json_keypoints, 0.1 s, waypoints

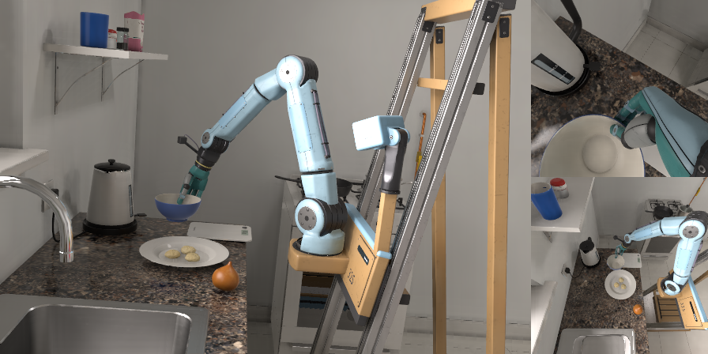R 661 -309 122, 32 56 -77, 20 -83 -52, 0, tips 16 42 123, 18 55 125, 4 53 125, -12 47 121, -27 51 109. Camera 487 1487 600, -6 -98 -20, -99 4 9
{"arm": {"points": [623.3, -375.8, 213.8, 659.3, -300.7, 126.8, 663.3, -317.3, 116.4], "thumb": [16.2, 41.7, 123.1], "index": [17.6, 54.7, 124.5], "middle": [4.4, 52.8, 125.0], "ring": [-11.8, 47.1, 120.6], "little": [-27.3, 51.0, 109.2]}}

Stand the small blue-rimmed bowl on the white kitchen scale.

{"arm": {"points": [573.1, -425.2, 213.4, 607.2, -348.8, 126.8, 611.6, -365.2, 116.3], "thumb": [20.1, 73.0, 106.4], "index": [19.6, 37.7, 117.5], "middle": [4.9, 41.2, 118.4], "ring": [-11.8, 44.1, 118.6], "little": [-27.1, 51.8, 109.2]}}
